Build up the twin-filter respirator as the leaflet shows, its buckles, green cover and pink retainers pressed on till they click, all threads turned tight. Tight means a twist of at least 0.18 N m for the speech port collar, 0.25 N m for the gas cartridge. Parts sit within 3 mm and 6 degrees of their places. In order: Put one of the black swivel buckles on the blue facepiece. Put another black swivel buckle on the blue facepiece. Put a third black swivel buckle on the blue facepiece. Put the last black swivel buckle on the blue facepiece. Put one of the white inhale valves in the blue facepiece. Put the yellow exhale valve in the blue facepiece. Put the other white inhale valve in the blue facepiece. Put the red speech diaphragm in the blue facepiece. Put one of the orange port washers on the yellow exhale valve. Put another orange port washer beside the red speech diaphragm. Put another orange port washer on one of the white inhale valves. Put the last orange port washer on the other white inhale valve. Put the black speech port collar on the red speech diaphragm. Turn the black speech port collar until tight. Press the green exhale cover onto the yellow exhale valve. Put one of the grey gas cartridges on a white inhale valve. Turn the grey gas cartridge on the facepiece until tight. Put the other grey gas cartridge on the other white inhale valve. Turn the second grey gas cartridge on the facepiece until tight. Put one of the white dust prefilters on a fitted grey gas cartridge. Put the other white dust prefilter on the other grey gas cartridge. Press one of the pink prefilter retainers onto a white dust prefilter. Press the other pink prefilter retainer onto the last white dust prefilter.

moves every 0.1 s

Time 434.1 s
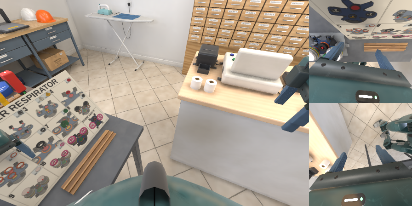C545 R582567307499600499458499409088e631540257 L400601285500600499560501580096e366543218 E500545

B505500489
B512502477
B523502460
B532502446
B538502436
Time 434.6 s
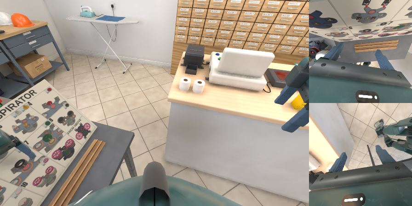C545 R582567307500600500458500409088e631540258 L400601285500600499560501580096e367543219 E500545

B540503429
B539503431
B537502435
B532502445
L501500500 B523501459
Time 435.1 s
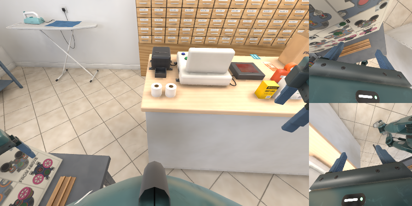C545 R582567307500600500458499409088e631540257 L400601285500600499560501580096e367543218 E500545

B513501475
hold
hold
hold
hold
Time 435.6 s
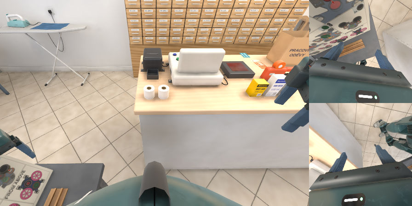C545 R582567308500600500458500409088e631540258 L400601285500600499560501580096e367543219 E500545

hold
hold
hold
L501488503
L501475506
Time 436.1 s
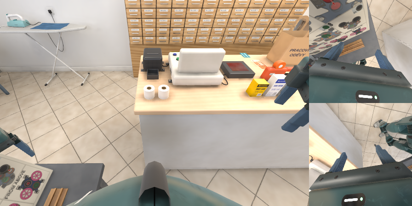C545 R582567307500600500458500409088e631540258 L400598286500600499560501580096e367543219 E500545

L497461505
L491452502500499500500
L478450501500497500500
L465454501500496500500
L452468502500495499500e501495494
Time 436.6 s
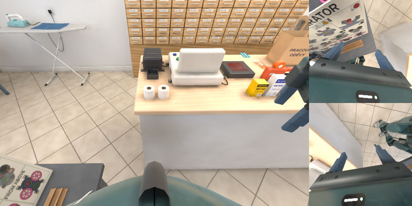C545 R582567307500600500458499409088e631540258 L389575288500600500556500583096e366543221 E500545

Re500500501 L442482502500495499500e502487489
L436491502500494500500
Re501500500 L435494503500493501500e502481495
L436495503500493501500
L436495503500494501500
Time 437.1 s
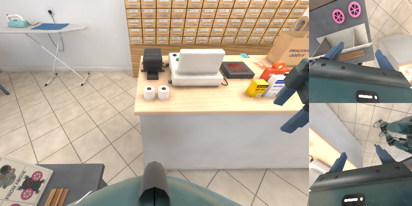C545 R582568307500600500458500409088e631541258 L356571289501600500546500589096e367537218 E500545

L438496503500494501500
L442497503500494501500
L452497502500494501500
L464498501500495501500
L480499501
